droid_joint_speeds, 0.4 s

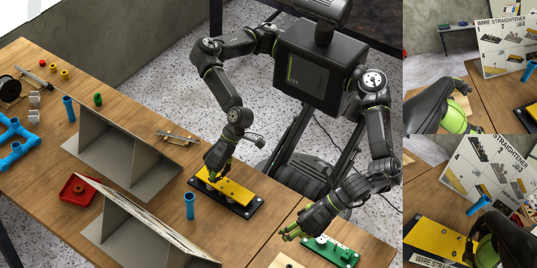R joints 109 12 -106 80 -106 72 -100, 591 -9 78, 0 1 -100, 99 -13 0, 2, tips 17 34 106, 18 58 108, 7 45 63, -10 43 56, -22 42 51. L joints 66 37 -21 71 66 -85 23, 629 284 134, 0 -53 -84, -100 -1 1, 75, tips 15 -2 125, 24 -92 126, 6 -92 126, -10 -40 66, -21 -39 59. Torso joints 316. Base. Camera 1489 669 1497, -52 -44 -73, -63 78 -2

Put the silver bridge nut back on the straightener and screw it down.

[-0.06, -0.12, -0.03, -0.14, -0.03, 0.01, 0.05, 1.00, 0.000, 0.000, 0.000, 0.000, 0.000, 0.000, 0.000, 0.000, 0.000, 0.000, 0.000, 0.000, 0.000, 0.000, 0.000, 0.00, 0.00, 0.00, 0.00, 0.00, 0.00, 0.00, 0.22, 0.000, 0.000, 0.000, 0.000, 0.000, 0.000, 0.000, 0.000, 0.000, 0.000, 0.000, 0.000, 0.000, 0.000, 0.000, 0.000, 0.000, 0.000, 0.000]
